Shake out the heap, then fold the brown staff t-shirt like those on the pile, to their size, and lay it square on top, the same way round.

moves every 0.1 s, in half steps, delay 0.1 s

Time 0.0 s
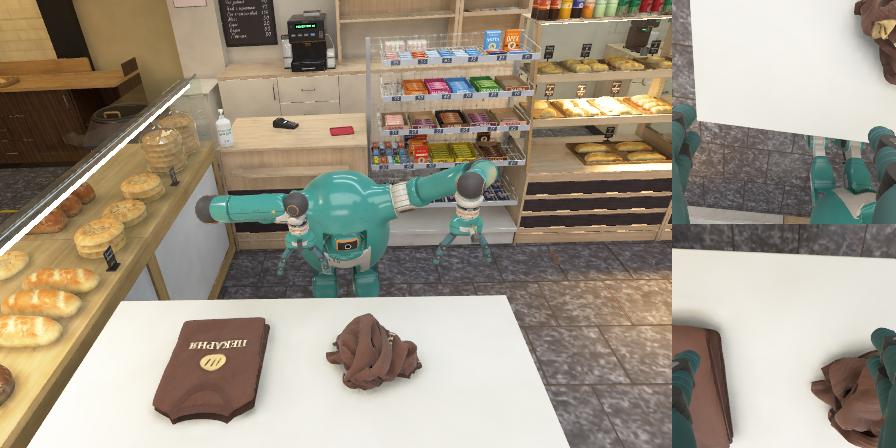C531 R463712532499600500600501504126t500425646i512574647m488574647e394666555 L580691510500600500400500496126t500575645i512426647m488426647e609657575

hold
R500494500e501504496 L500494500
R500480502e502508488 L500480502e507504493
R500464502498500500500e502502486 L499462504498500500500e509498489
R502452502e505488491 L502450502e505484493
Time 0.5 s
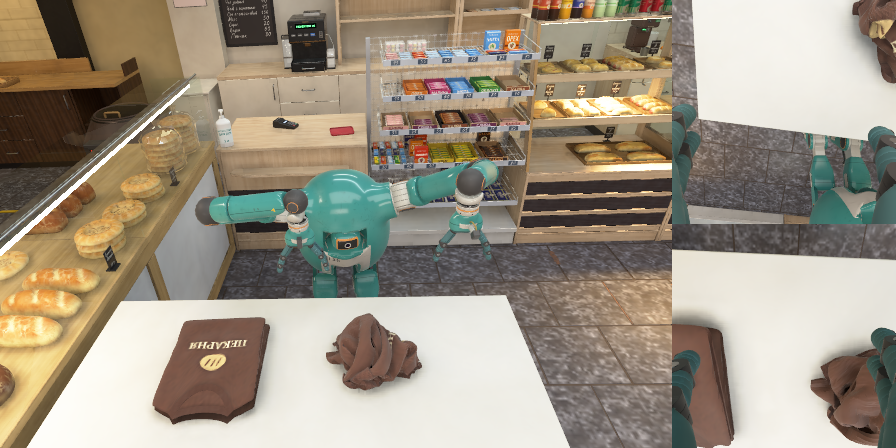C531 R463707532500600500600500504126t500425646i512574647m488574647e394667553 L580686511500600499400500497126t500575645i512426647m488426647e610656574

R500442504498500500500e509478495 L501440504498500500500e497472494
R500444502e508474499 L499442504498500500500e495468495
R500450502e507468505 L499448504e494464499
R500454500e507464509 L500452502e491458505
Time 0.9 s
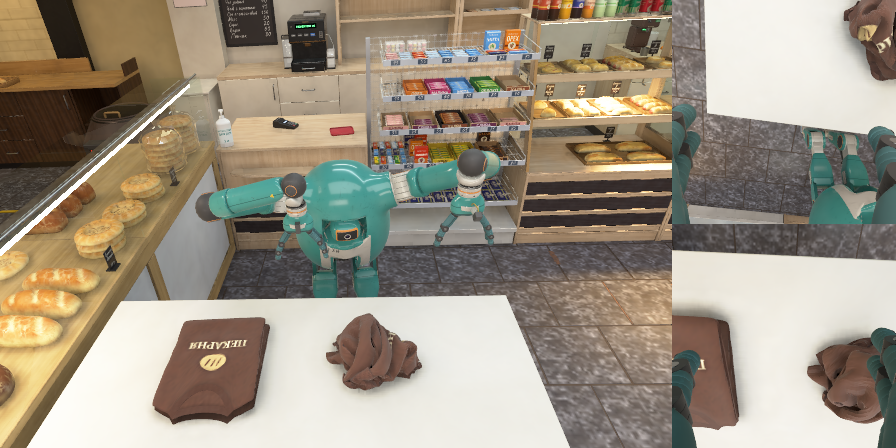C531 R463694533500600498600500505126t500425646i512574647m488574647e396661553 L580673512500600498400500497126t500575645i512426647m488426647e609649573

R500456500498500500500e506462513 L500454500498500500500e489456507
R500460502e506466515 L500458500e487460506
R500464502e508472515 L500466500500500500500e485466506
R500466500502500500500e512476516 L500468498502500500500e479466505
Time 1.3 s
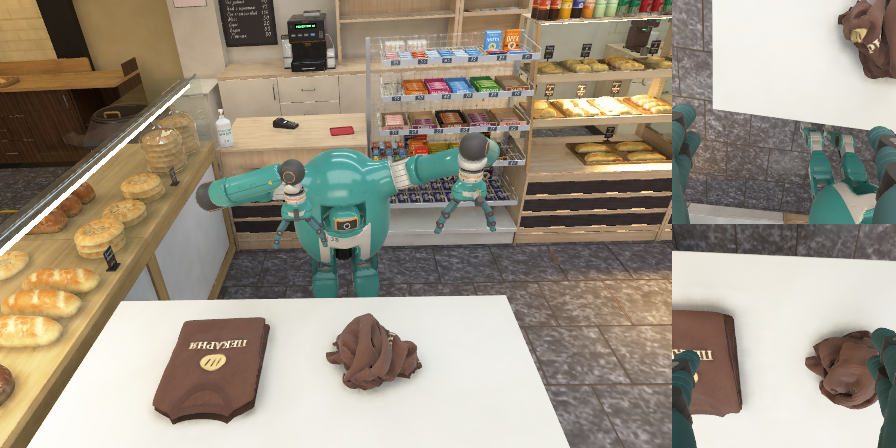C531 R463685533500600497600500505126t500425646i512574647m488574647e397653556 L580664512500600497400500497126t500575645i512426647m488426647e606641575

R501476496e514482518 L501478496e473472505
R499494494504500501500e514496516 L501498492504500501500e472484500
R501508492504500501500e511510505 L501512490504500501500e480500496
R501514494e507516495 L501518492504500499500
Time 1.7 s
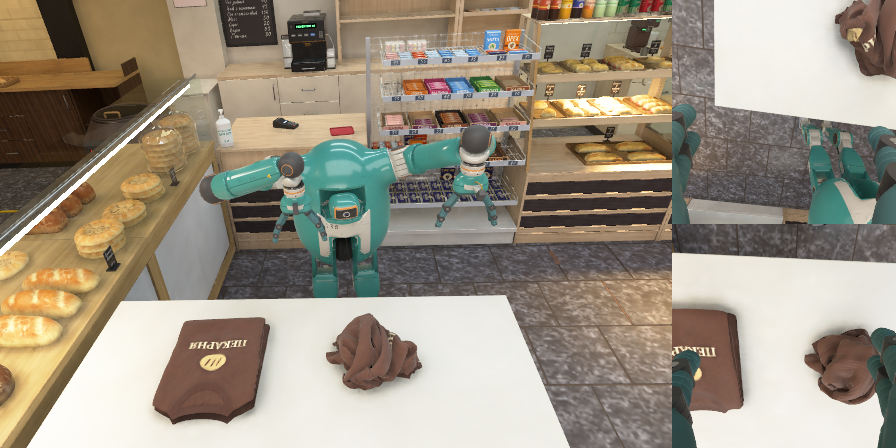C531 R463681533500600500600500504126t500425646i512574647m488574647e400651559 L580661511499600499400499497126t500575645i512426647m488426647e601636575

hold
hold
hold
R499496504500500500500 E496503
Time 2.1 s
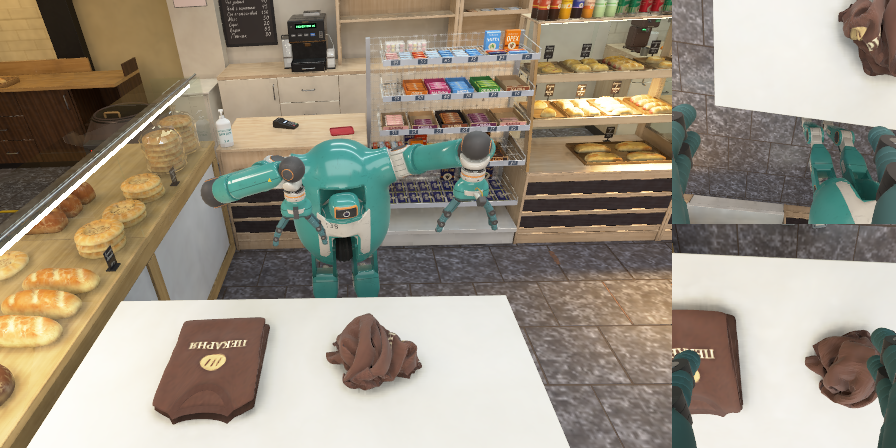C531 R463683532500600500600500504126t500425646i512574647m488574647e400653559 L580663510500600501400500497126t500575645i512426647m488426647e600637574

E476516
E447536
E421554
E413560
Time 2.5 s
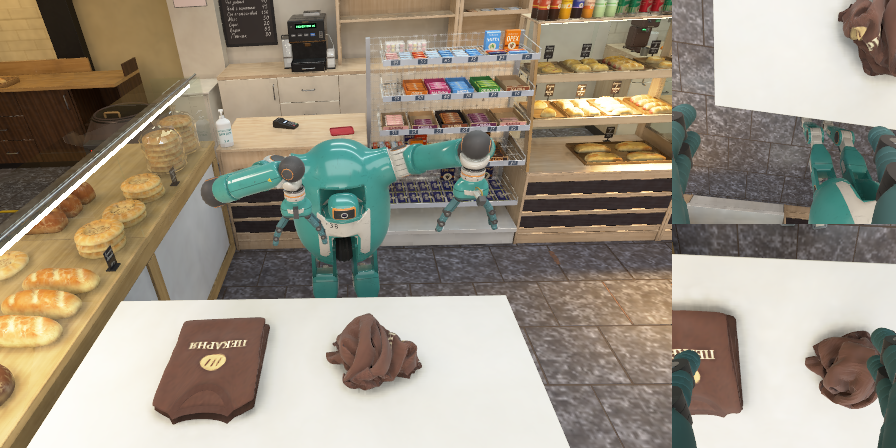C531 R463683532500600501600500504126t500425646i512574647m488574647e400653559 L580663510500600501400500497126t500575645i512426647m488426647e600638574

E427550
hold
hold
hold
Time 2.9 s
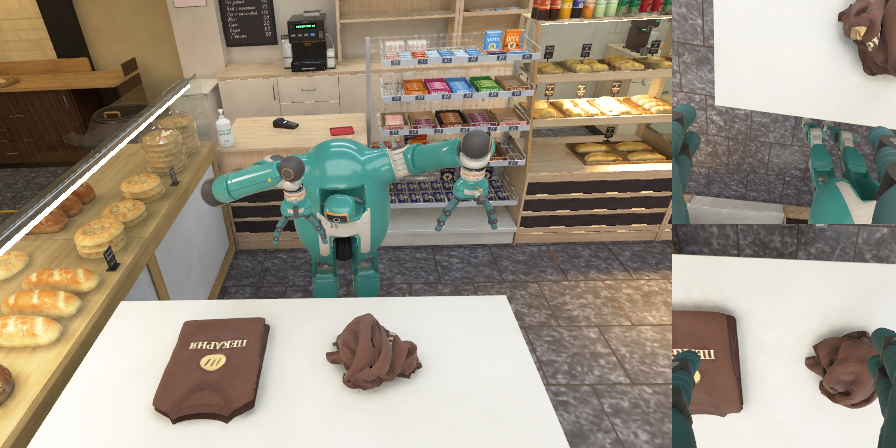C531 R463683532500600501600500504126t500425646i512574647m488574647e400653559 L580663510500600501400500497126t500575645i512426647m488426647e600637574

hold
hold
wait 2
L468518491492504501500t500493500i500507500m500507500e504494505
L435540481486510502500t500488500i500512500m500512500e504492507
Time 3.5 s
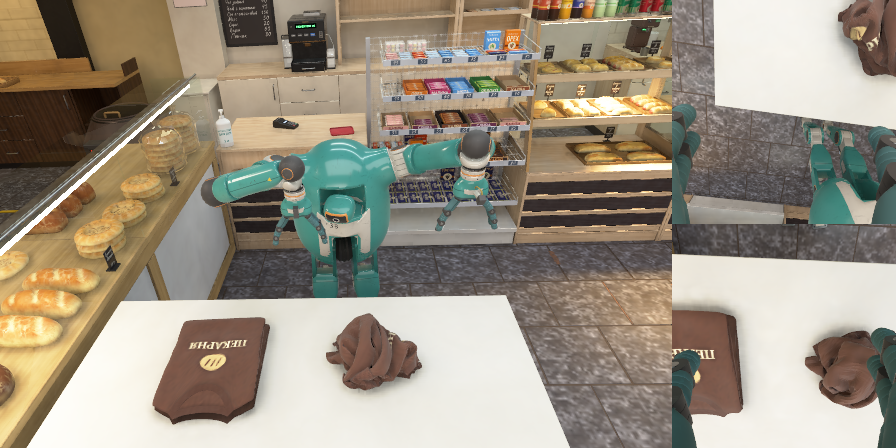C531 R463683532500600501600500504126t500425646i512574647m488574647e400653559 L579663510500600500400500497126t500575646i512426647m488426647e601637575

L422550479486512502500t500489500i500511500m500511500e497498499
L419550477486510502500t500491500i500511500m500511500e495508491
L421548477484510503500t500493500i500510500m500510500
L424550478484512503500t500494500i500504500m500504500
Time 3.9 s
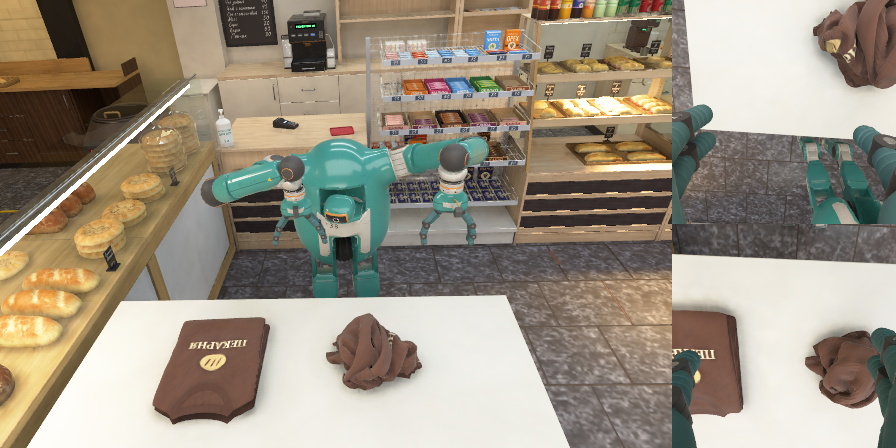C531 R463683532500600501600500504126t500425646i512574647m488574647e400653558 L562674505498599489400499505102t500561646i512441647m488441647e599638573

L422544479484512503500t500494500i500504500m500504500
L422548479486512502500t500499501i500505500m500505500
L424550478486512502500t500502500i500502500m500502500
L424550478484510503500t500499500
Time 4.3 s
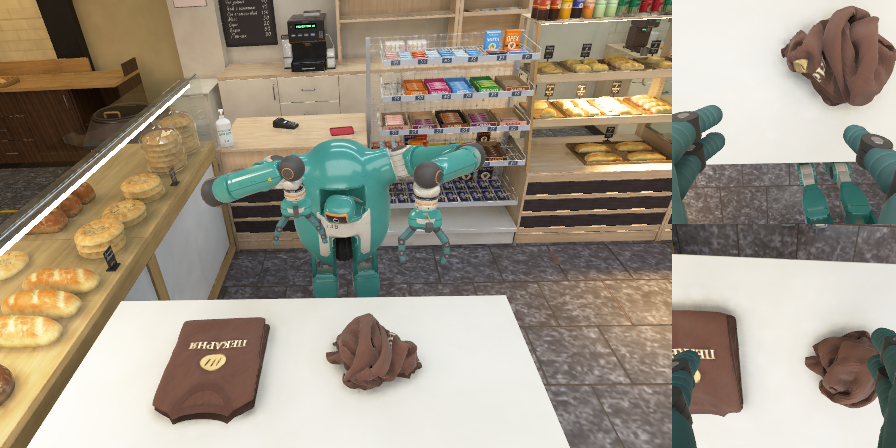C531 R463683532500600500600500504126t500425646i512574647m488574647e400653558 L545685500495598479401498514091t500556647i512448647m488448647e595643568

L424548478484510503500t500488500i500509500m500509500
L424548480484512503500t500497499i500499500m500499500
L423550480484512503500t500501499i500498500m500498500
L422550479486510502500
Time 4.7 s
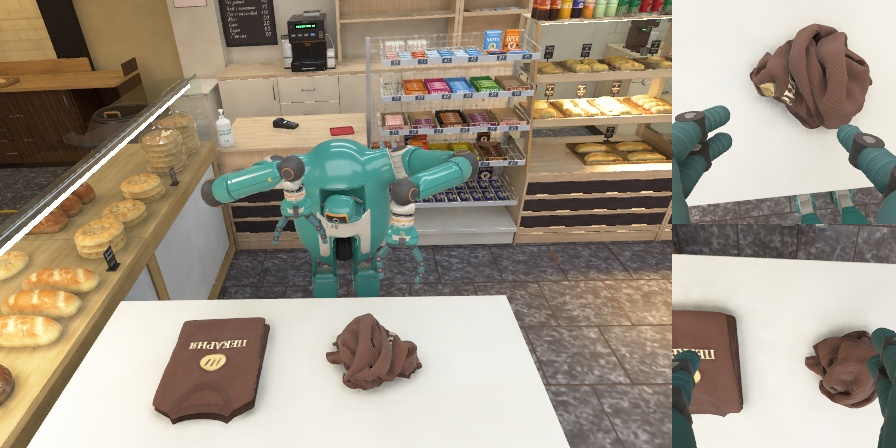C531 R463683532500600501600500504126t500425646i512574647m488574647e400653558 L529695495491594468403499522083t500551646i512450647m488450647e589648563

L424550478486510502500
L430546478486510502500
L456528487490508501500
hold
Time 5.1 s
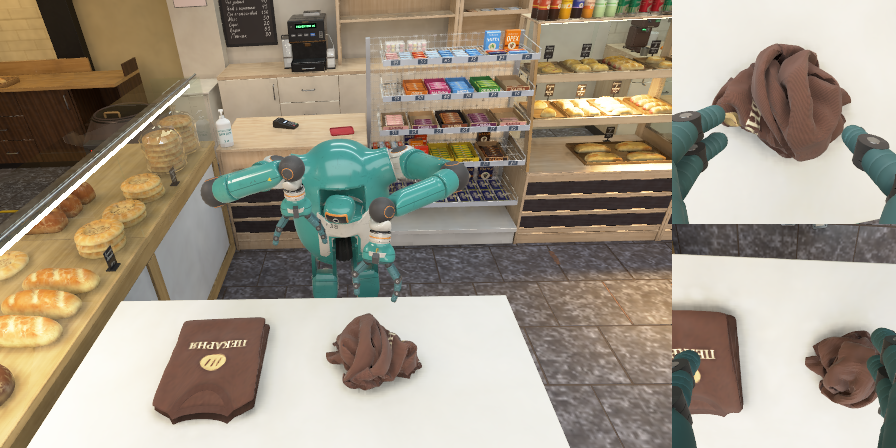C531 R463683532500600501600500504126t500425646i512574647m488574647e400653558 L513706491488591460404500530089t500554646i512448647m488448647e581653558

hold
hold
hold
L500500500
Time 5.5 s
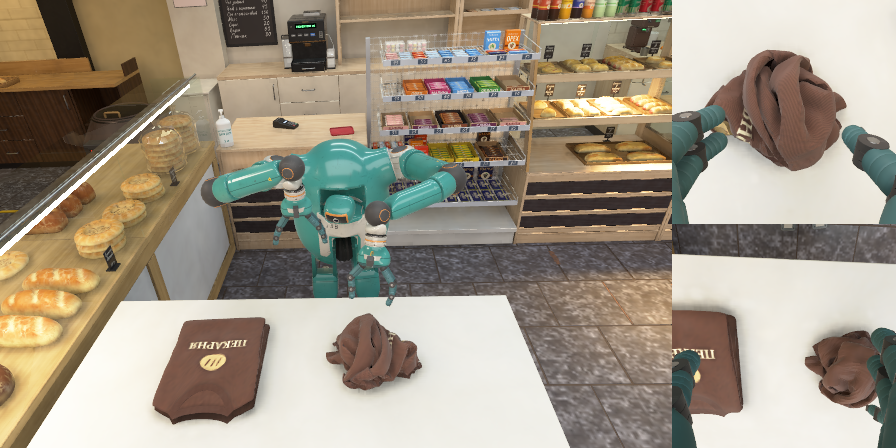C531 R463683532500600500600500504126t500425646i512574647m488574647e400653558 L512706491487590459405500530089t500554645i512447647m488447647e581653558

B504500497
B517500490
B532499482
B544499475
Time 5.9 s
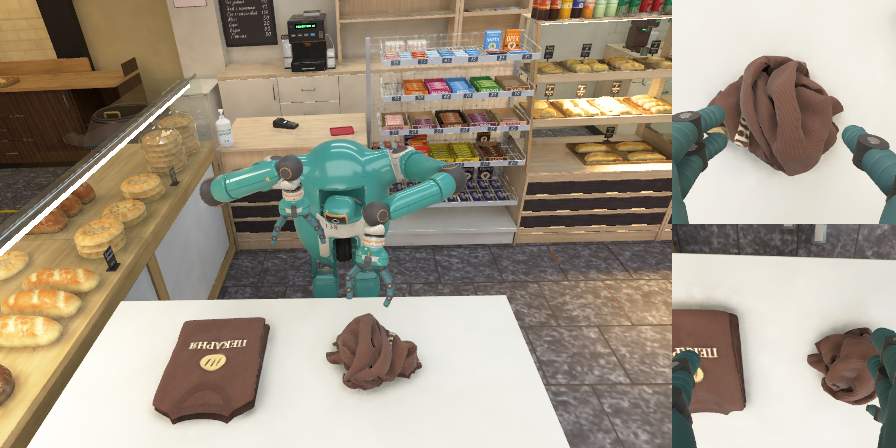C531 R461682528500600500600500502126t500425646i512574647m488574647e398653554 L509705485486590459406500533089t500554645i512447647m488447647e579653549

B548499472
B543499475
B530500483
hold
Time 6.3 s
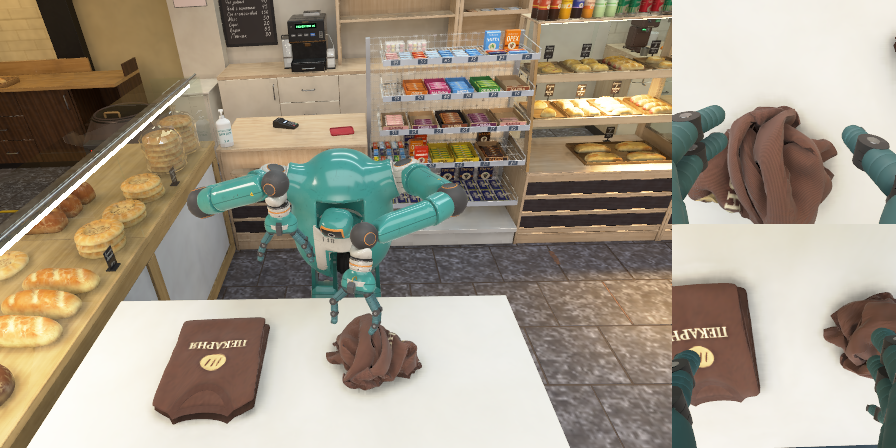C531 R453683510500600501600500494126t500425646i512574647m488574647e393653543 L497706464483591461408500540089t500554645i512447647m488447647e573653525

hold
hold
hold
hold
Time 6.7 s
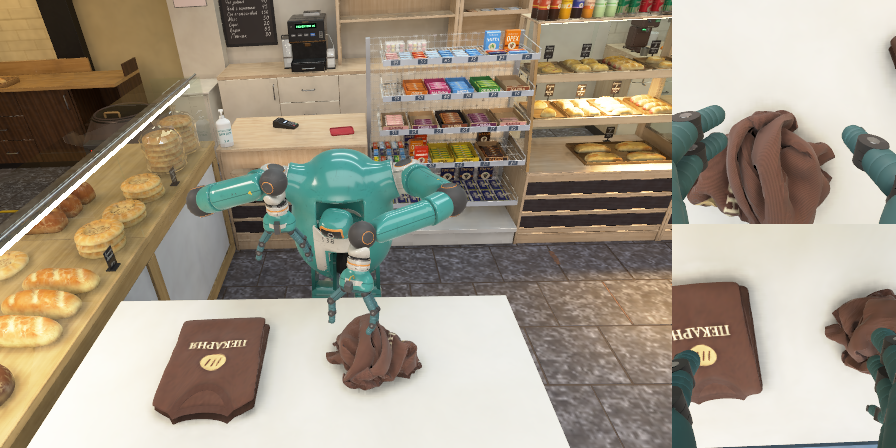C531 R453682512500600500600500494126t500425646i512574647m488574647e393653544 L498705466483590461408500540089t500554645i512447647m488447647e573653525

hold
hold
hold
hold
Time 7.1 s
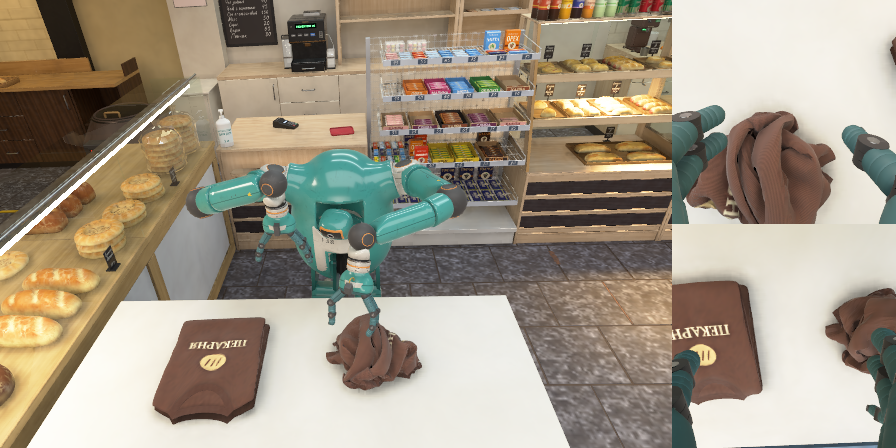C531 R453683511500600500600500494126t500425646i512574647m488574647e393653544 L498706465483590461408500540089t500554645i512447647m488447647e573653525

hold
R488500492503514497500e491492508 L493506505502508499500t500495500i500503500m500503500
R477500488508526492500e482494514 L488510512503514497500t500487500i500511500m500511500
R472500486509532490500 L485512515505516496500
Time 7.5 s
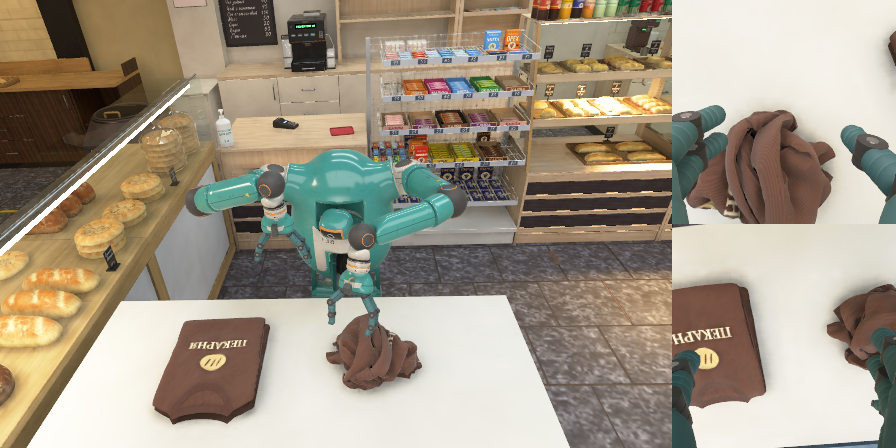C531 R451683510502600503599498485126t500425646i512574647m488574647e391652545 L496707466482591463410501545081t500549646i512451647m488451647e572653525

R472502486509532490500 L487514514505516496500t500492500i500511500m500511500
R471500484509532492500 L487516514505518496500t500496500i500504500m500504500
R474500485509532492500 L487514514505518496500t500501500i500500499m500500499
R474500485508532492500 L488512514505516496500t500496500i500508499m500508499
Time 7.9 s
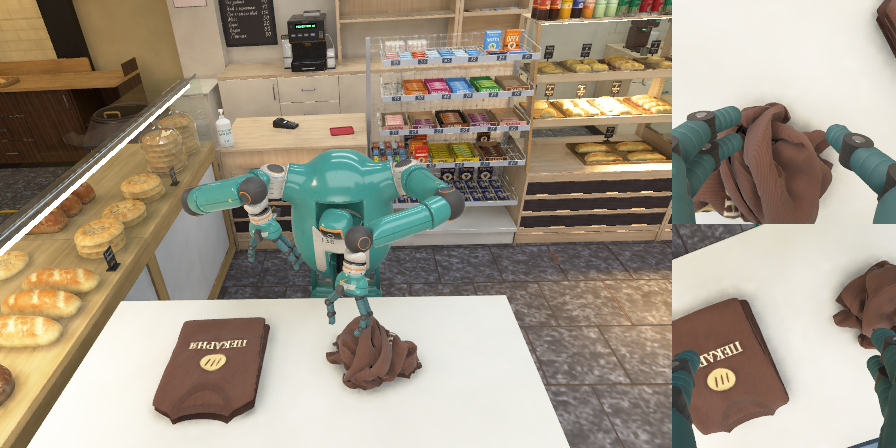C531 R445683507511599508592493461126t500425646i512574647m488574647e387654548 L493710469481593468417502556065t500541646i512460647m488460647e571655524

R472502486508532492500 L487514514505516496500t500498500i500502500m500502500
R473502488509530490500 L487514514505516496500t500491499i500506500m500506500
R472500486509530490500 L487514514505518496500t500499500i500499500m500499500
R474500485509532492500 L487514514503518497500t500501500
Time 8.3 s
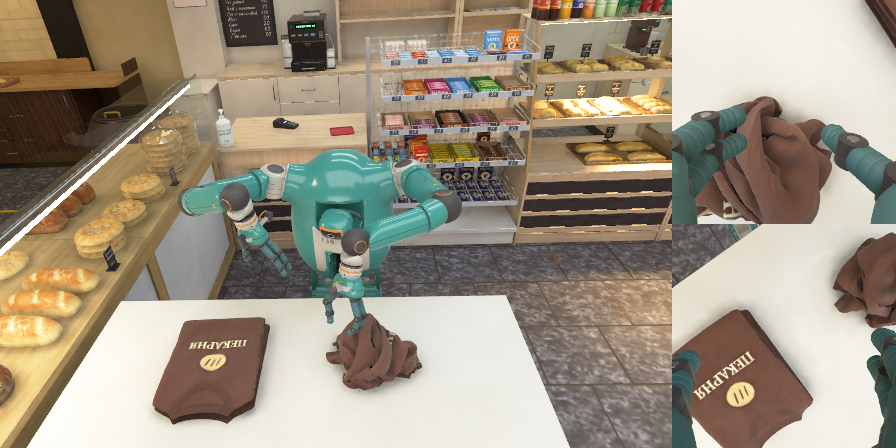C531 R439683504520597511580490440126t500425646i512574647m488574647e384655550 L491713473480594474425502566054t500536645i512464646m488464646e569657523

R474502485509532492500 L487514514502516495500
R472502486507532491500 L487514514504516494500
R473500488507532491500 L486512513505516496500i500499500m500499500
R473500488509532492500 L487514514505516496500
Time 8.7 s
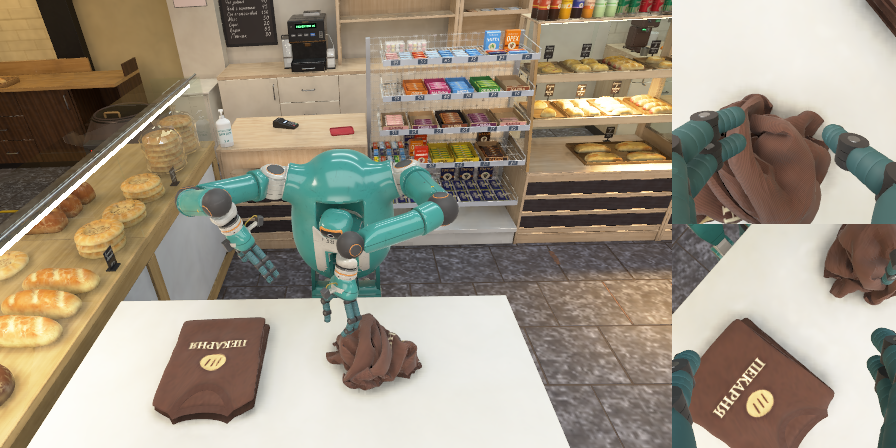C531 R434683501529595511562490422126t500425646i512574647m488574647e381656553 L488716476480596479434503575059t500539645i512463646m488463646e566658523

R475502487509530492500e487498514 L487514514505518496500
R474502485508530492500 L487514514505518496500
R472500486507532491500 L487514514505516496500
R473502488509532490500 L487514514505516496500
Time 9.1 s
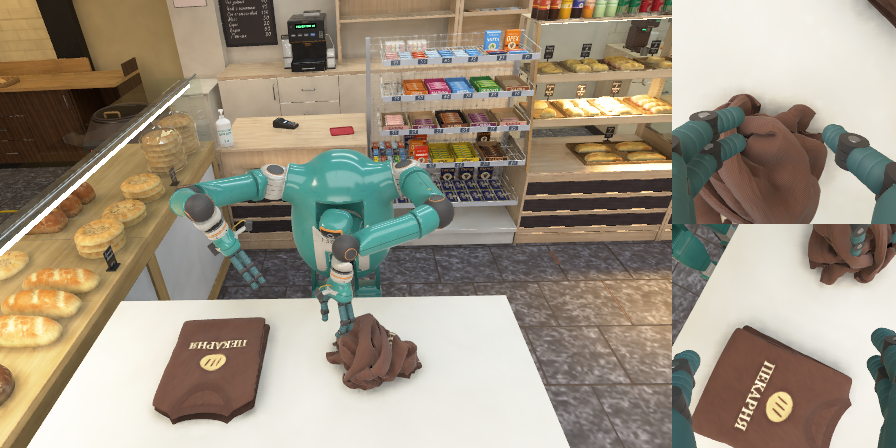C531 R428683498538592509541492409126t500425646i512574647m488574647e378657556 L485719479481597485444502583059t500539645i512462646m488462646e563660522

R473502488509532492500 L487514514505518496500
R473502488509530492500 L486514513505518496500
R472500486509530490500 L486514513505516496500
R472500486507532491500 L487514514503516497500
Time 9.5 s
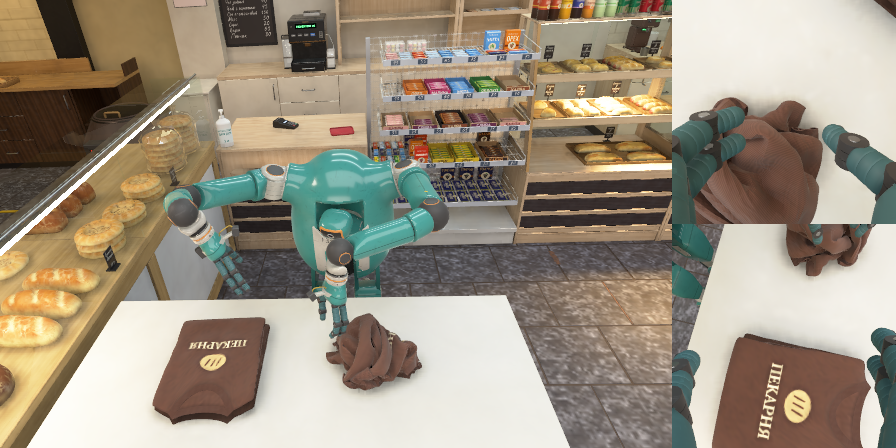C531 R423683495546588506518497402126t500425646i512574647m488574647e375658558 L482722482483598491455500589059t500539645i512462646m488462646e559662521

R475502487507532491500 L487514514503516497500
R481506491504524485500 L493522509502516495500
R483510492499518477500 L501530502501516493500
R483514492497516473500 L502536499502516495500
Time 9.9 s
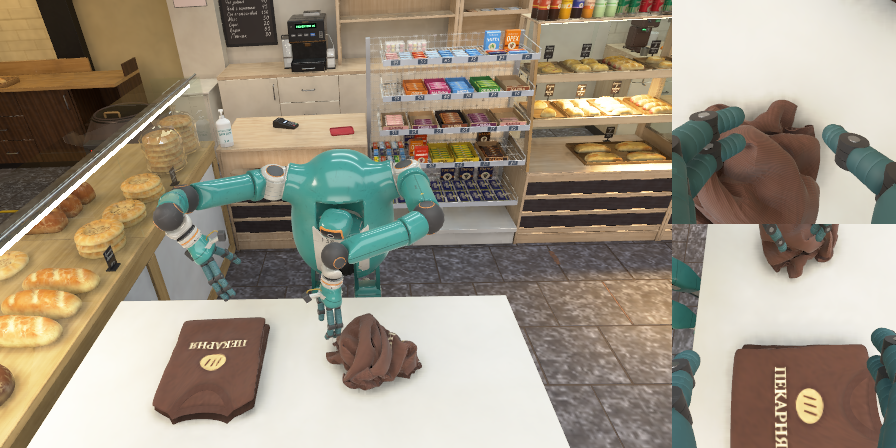C531 R418685493557582498499499400126t500425646i512574647m488574647e371660563 L480727484485599494467501594059t500539645i512462646m488462646e556664521

R484514494495514474500 L500534500502516495500
R487514495495514474500 L502534499500514496500
R487514495495514474500 L502534499500514496500
R488514492497514473500e482516529 L502534499502516495500
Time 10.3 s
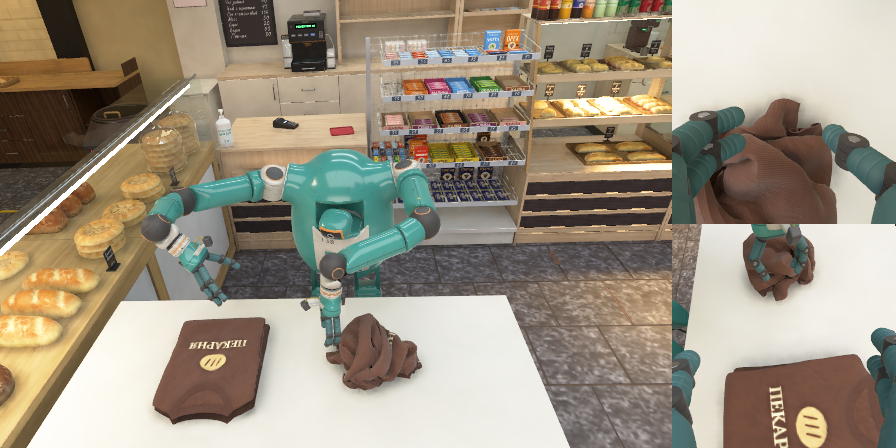C531 R416687491571569489488497401126t500425646i512574647m488574647e367666569 L481734484488599497478501597059t500539645i512462646m488462646e554669521

R488514492497516473500 L503534501501516493500
R486514493497516473500 L503534501499514494500
R487514495495514474500 L503534501500514496500
R489514494495514474500 L502534499502516495500
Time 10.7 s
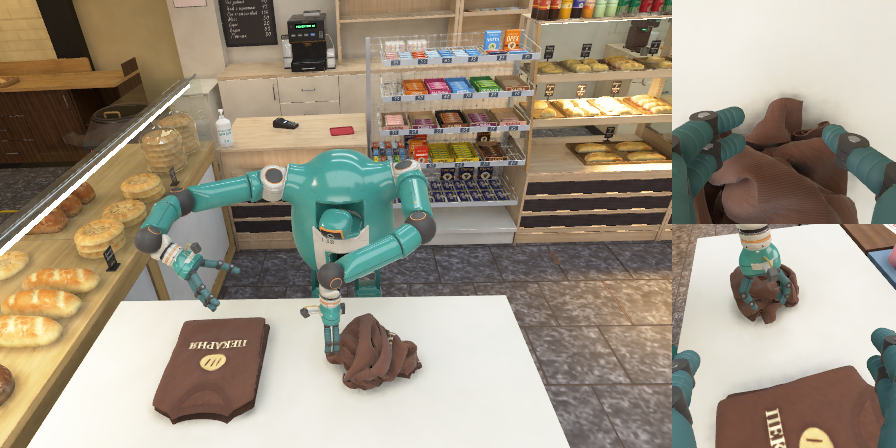C531 R413690489582553479476498403126t500425646i512574647m488574647e363670575 L481742485492600499489501599059t500539645i512462646m488462646e551672521

R489514494495514474500e489538524 L502534499502514495500
R491510495497510484500e493532514 L500520500501508497500
R497504499
hold
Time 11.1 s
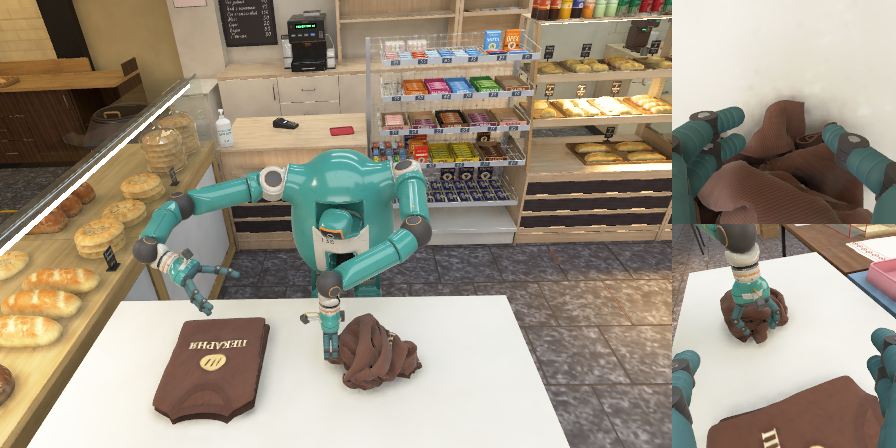C531 R412692488586542472469500405126t500425646i512574647m488574647e361675578 L481746485495600500496499600059t500539645i512462646m488462646e549675521

hold
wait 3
R500502500
hold
hold
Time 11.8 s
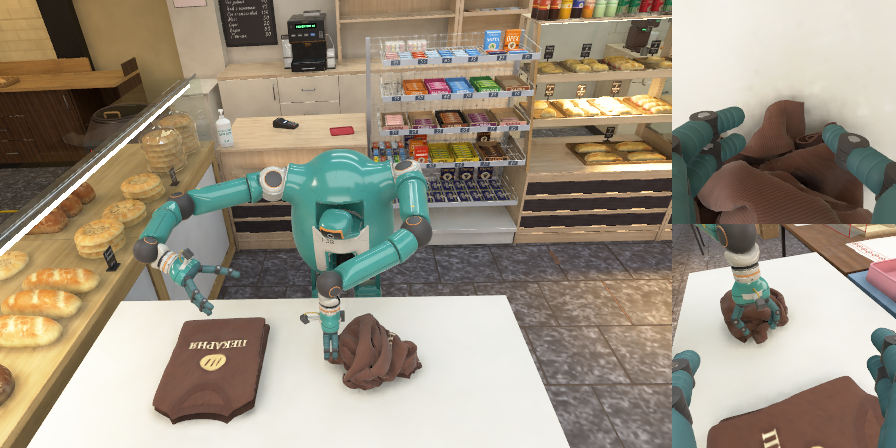C531 R412692488586543472469500405126t500425646i512574647m488574647e361675579 L481746484495600500496500600059t500539645i512462646m488462646e549675521

hold
L508530499t500497500i500502500m500502500
L514554496t500491499i500507500m500507500
R500500500 L510550498t500496500i500503500m500503500
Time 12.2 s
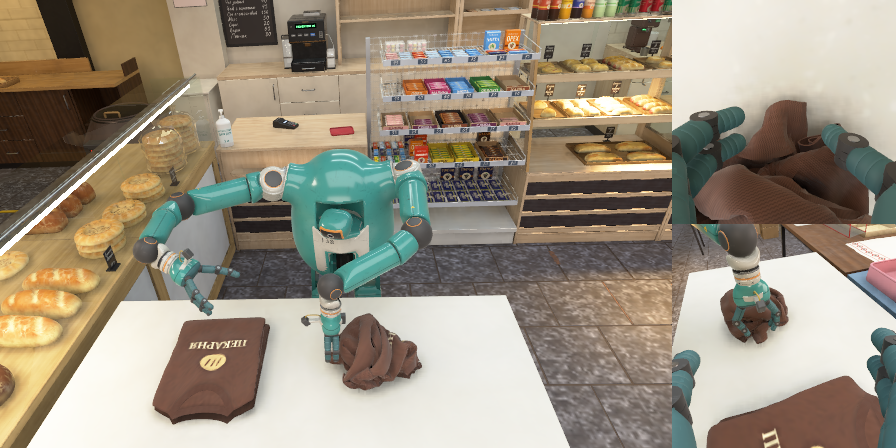C531 R412692488586543472469500405126t500425646i512574647m488574647e361675579 L483752484495600500496499600054t500535645i512464646m488464646e550678521

L504526498t500501500i500500501m500500501
L503516501i500498500m500498500
L503514501
L500510500
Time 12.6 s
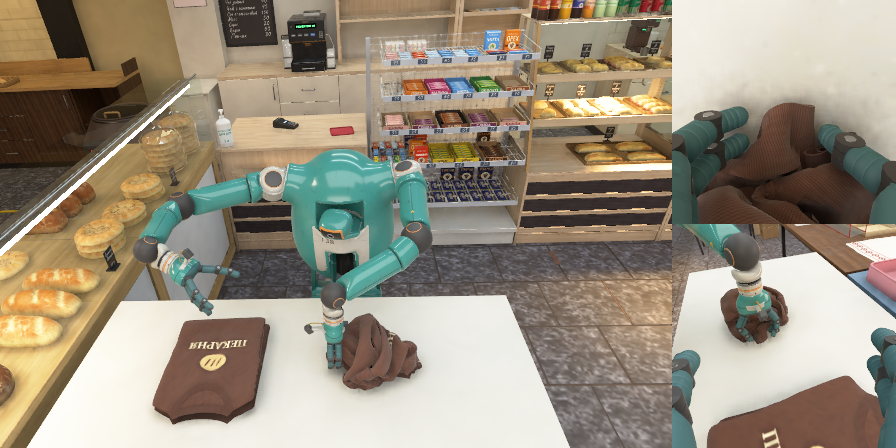C531 R412691488586543472469500405126t500425646i512574647m488574647e361675579 L484757484495600500496500600054t500536645i512465647m488465646e550681521

L500504500
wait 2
Lt500496500i500504500m500503501
Lt500495500i500505500m500504501
Li500505500
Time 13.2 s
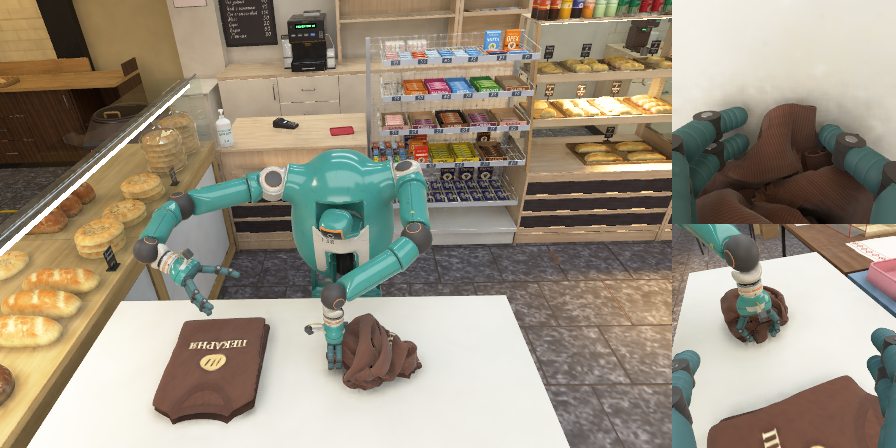C531 R412692488586543472469500405126t500425646i512574647m488574647e361675579 L484757484495600500496500600051t500534645i512466647m488466646e549681521

Lt500495500i500505500m500505500
Lt500495500i500505500m500505500
Lt500495500i500505500
Lt500495500i500505500m500505500
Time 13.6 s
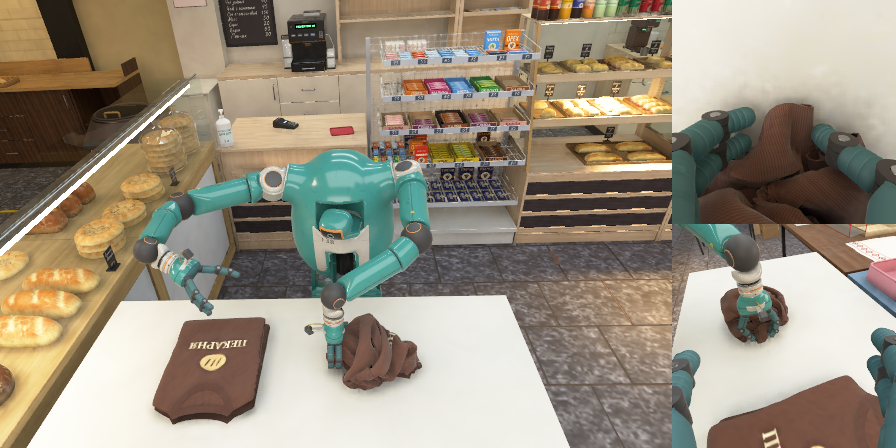C531 R412692488586543472469500405126t500425646i512574647m488574647e361675579 L484757484495600499496500600041t500528645i512472647m488467647e549681521

Lt500495500i500505500m500505500
Lt500495500i500505500m500505500
Lt500496500i500505500m500500501
Lt500496500i500505500m500499500
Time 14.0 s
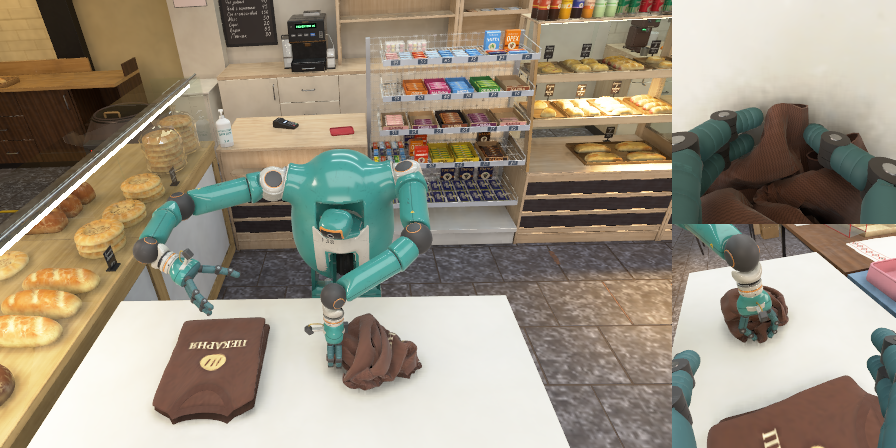C531 R412692488586543472469500405126t500425646i512574647m488574647e361675579 L484757484495600499496500600032t500522645i512478647m488469647e550681521

Lt500496500i500505500
Lt500496500i500505500
Lt500496500i500505500
Lt500496500i500505500
